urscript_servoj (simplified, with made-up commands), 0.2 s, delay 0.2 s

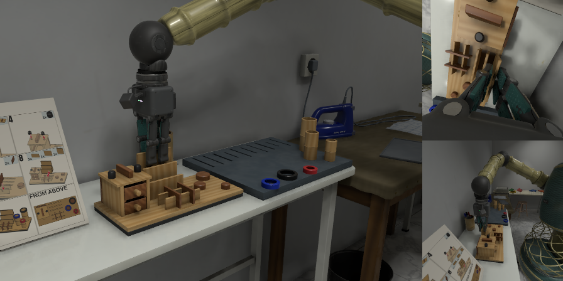R joints 115 1 62 89 -61 -66 -8, 686 224 97, -1 0 -100, 99 -12 -1, 13. Torso joints 410. Camera 21 766 377, 65 -71 -28, -73 -68 2
servoj([2.0070, 0.0194, 1.0851, 1.5603, -1.0712, -1.1474, -0.1345])
rq_move(225)
set_torso([0.410])

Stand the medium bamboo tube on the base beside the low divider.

servoj([2.0397, 0.0408, 1.1093, 1.5707, -1.0482, -1.1811, -0.1347])
rq_move(137)
